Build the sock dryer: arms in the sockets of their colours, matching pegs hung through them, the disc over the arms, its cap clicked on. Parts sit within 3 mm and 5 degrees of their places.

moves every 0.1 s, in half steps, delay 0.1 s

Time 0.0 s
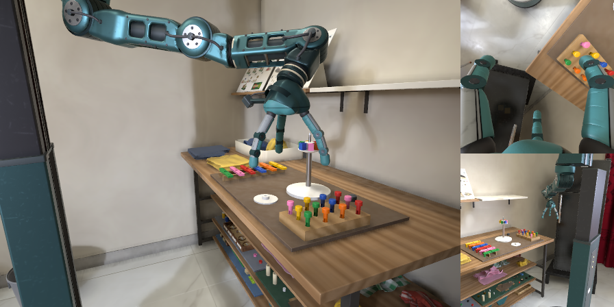C513 R527534394500600500587500549148t500416653i573542653m427542653e481467424

hold
R500494496502490501500t500506500i495497500m505497500
R500484491503476504500t500512500i490494500m510494500
R496482480503458504500t500511500i490494500m510494500
R492488467503442504500t500509500i491495500m509495500
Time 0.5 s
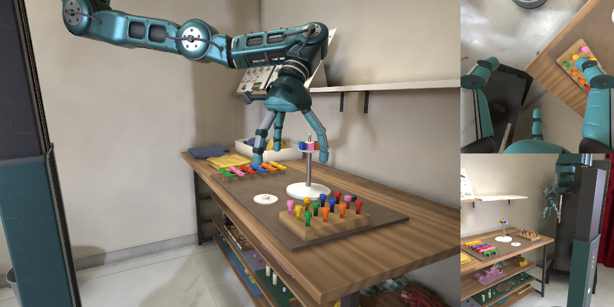C513 R527531392498600502577500564131t500426653i564537653m436537653e479471424

R481496457502434501500t500506500i491495500m509495500
R470504452501428498500t500505500i491495500m509495500
R460510449500426496500t500505500i491495500m509495500
R458512449500428496500t500507500i491495500m509495500
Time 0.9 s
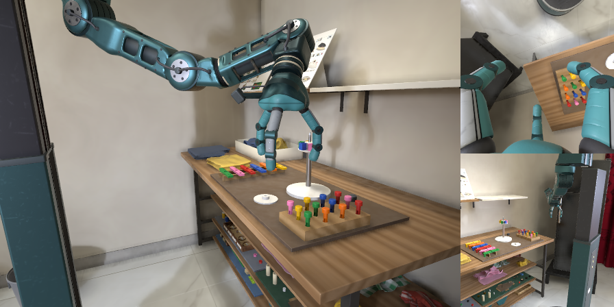C513 R521532382498600502534499594110t500434653i553531653m447531653e469490422

R456514449499428497500t500508500i491495500m509495500
R455514451499428497500t500508500i490494500m510494500
R457516452499428497500t500508500i490494500m510494500
R456516454498430499500t500508500i490494500m510494500
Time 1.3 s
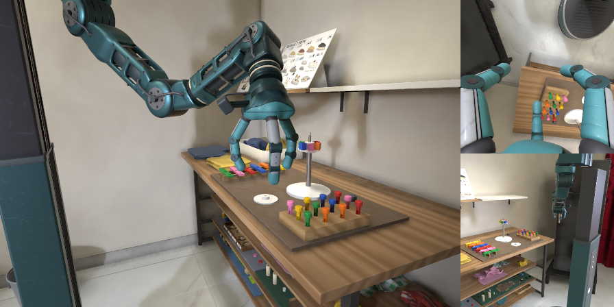C513 R512535371500600501479499598086t500443653i542524653m458524653e456503418

R459514460498440499500t500508500i490494500m510494500
R470510470498454499500t500508500i489494500m511494500
R482506482500472500500t500511500i489494500m511494500
Rt500512500i489493500m511493500
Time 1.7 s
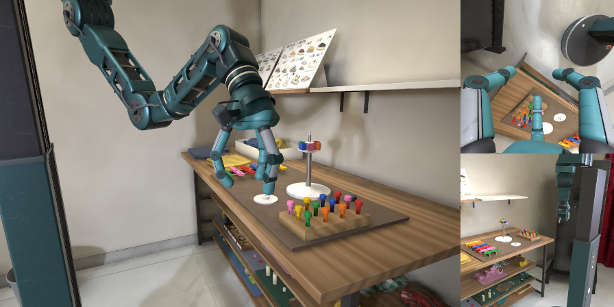C513 R505537364500600500447500585060t500454653i530517653m470517653e448508415

R500500500500498500500t500513500i489493500m511493500
Rt500513499i494497499m506497499
Rt500513499i495497499m505497499
Rt500510499i498499499m502499499
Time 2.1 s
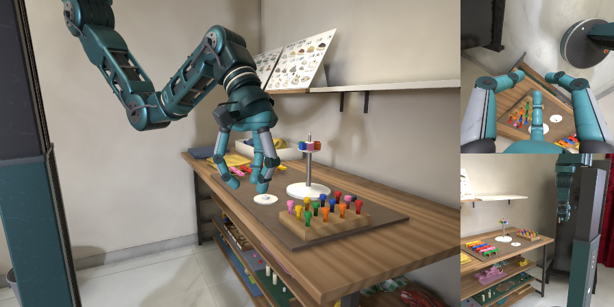C513 R505537364500600500446500584035t500471652i521512652m479512652e448508415

Rt500508497i486492494m514492494
R500500500t500501500i499499500m501499500
Rt500502500i498499499m502499499
R500490500t500513495i488493493m512493493e499492502
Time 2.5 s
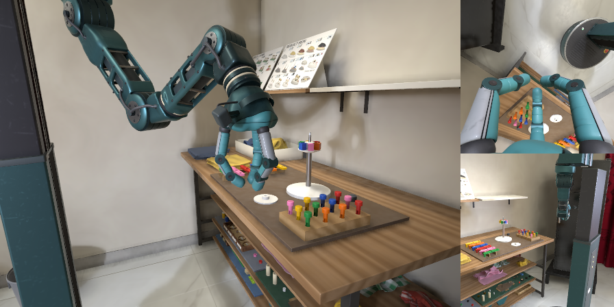C513 R505537364500600500446500584023t500476651i515509651m485509651e448508415

R500474500t500499501i503502502m497502502e499476502
R500458500t500499501i501500501m499500501e500462500
R500450500t500495504i510506505m490506505e501456498
R499452502e501458498
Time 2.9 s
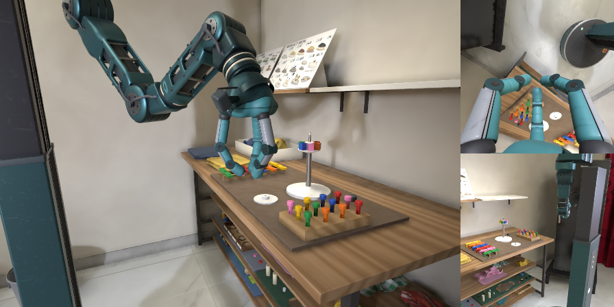C513 R505530364500600500446500584019t500479651i514508651m486508651e448503415

R499458502e500460500
R500462500e499460502
R500470500e496462503
R500484500e496474503
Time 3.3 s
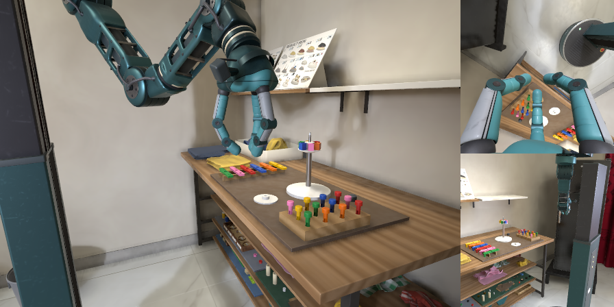C513 R505520364500600500446500584026t500479653i518511652m482511652e448492415

hold
hold
R500498500
hold
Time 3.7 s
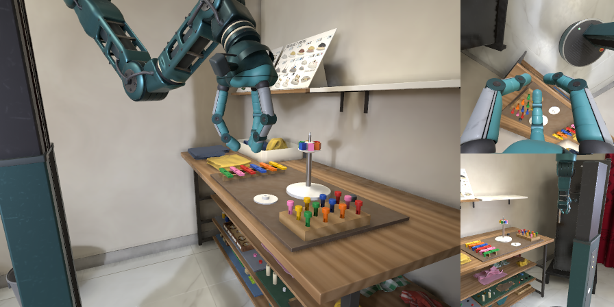C513 R505520364500600500446500584026t500479653i519511652m482511652e448491415

hold
B503500504
B511500515
B521501529
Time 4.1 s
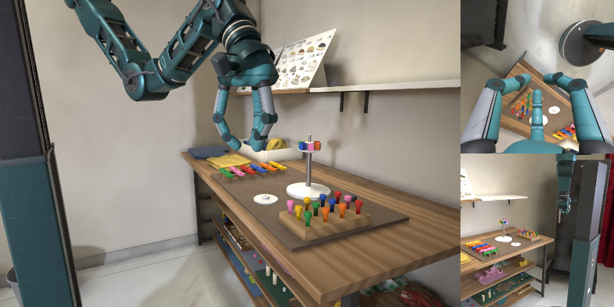C513 R507520366500600500444500583026t500479653i519511652m482511652e450491417

R508502506 B531501542
R510502510 B539502551
B545502560
R503500507 B550503568
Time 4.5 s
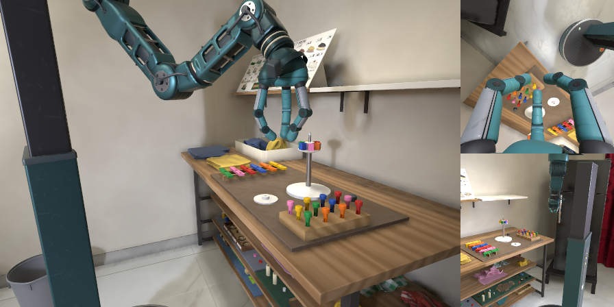C513 R528520391500600500434500575026t500479653i519511652m482511652e461491430

B554504572
B555504573
B555504572
B552504569
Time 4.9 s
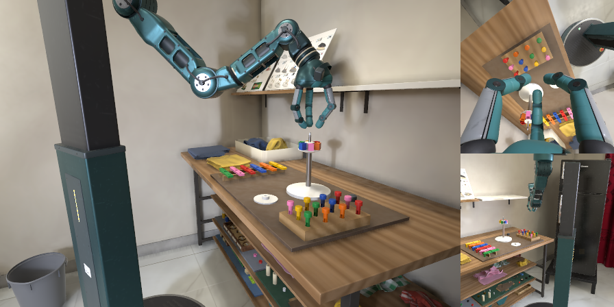C513 R557520444500600500418500557026t500479653i519511652m482511652e485491469

B549503564
B543503556
B536502547
B527501535
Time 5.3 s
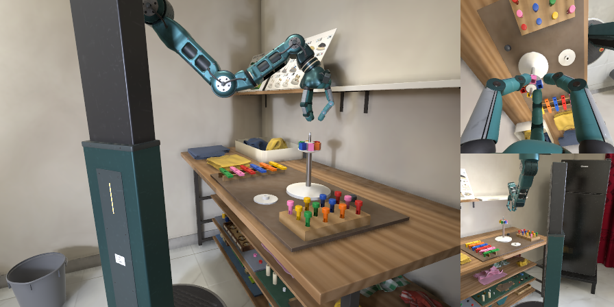C513 R570520487500600500409500541026t500479653i519511652m481511652e494491498

R496498493 B517501522
R497498490 B508501511
R498498488
hold
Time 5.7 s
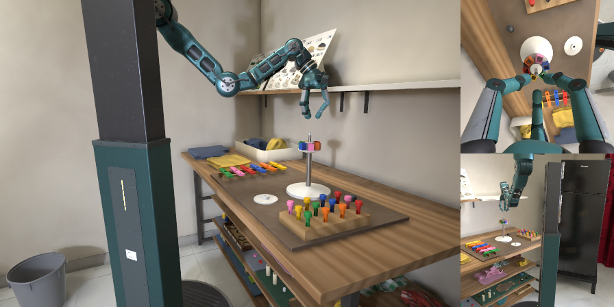C513 R572520496500600500407500537026t500479653i519511652m481511652e496491505

hold
hold
R501500506
hold
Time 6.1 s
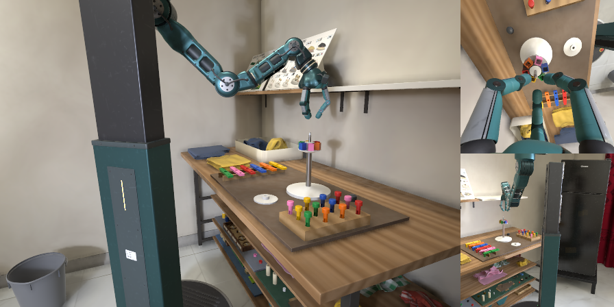C513 R571520495500600500407500537026t500479653i519511652m481511652e496491504

hold
hold
R500516504
R500534513
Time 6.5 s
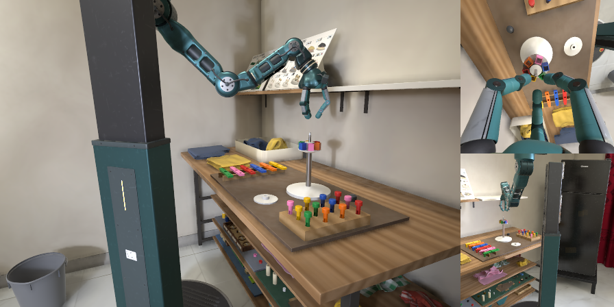C513 R572521496500600500407500537026t500479653i519511652m481511652e495491505

R501550522500498500500
R502558524
R500556516
R498548505
